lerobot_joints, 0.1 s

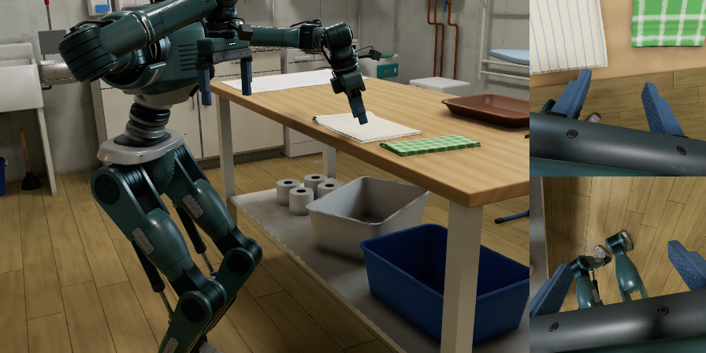R joints 100 69 -75 127 -72 107 -98, 330 -267 728, 1 0 -100, -34 -94 0, 110. L joints 85 15 -82 82 -112 98 -90, 542 59 618, 24 15 -96, 44 -90 -3, 60. Torso joints 360. Camera 860 -1364 944, -36 88 -31, 93 37 -5
{"right_j1.pos": 100.2, "right_j2.pos": 68.5, "right_j3.pos": -74.8, "right_j4.pos": 127.2, "right_j5.pos": -71.6, "right_j6.pos": 106.8, "right_j7.pos": -98.2, "right_grip.pos": 100, "left_j1.pos": 85.2, "left_j2.pos": 15.5, "left_j3.pos": -82.4, "left_j4.pos": 82.0, "left_j5.pos": -111.7, "left_j6.pos": 97.7, "left_j7.pos": -90.3, "left_grip.pos": 54, "t1.pos": 360.4}

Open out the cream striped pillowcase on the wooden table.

{"right_j1.pos": 100.2, "right_j2.pos": 68.5, "right_j3.pos": -74.8, "right_j4.pos": 127.2, "right_j5.pos": -71.6, "right_j6.pos": 106.8, "right_j7.pos": -98.2, "right_grip.pos": 100, "left_j1.pos": 84.9, "left_j2.pos": 18.4, "left_j3.pos": -84.3, "left_j4.pos": 85.0, "left_j5.pos": -114.4, "left_j6.pos": 93.9, "left_j7.pos": -97.3, "left_grip.pos": 54, "t1.pos": 360.4}
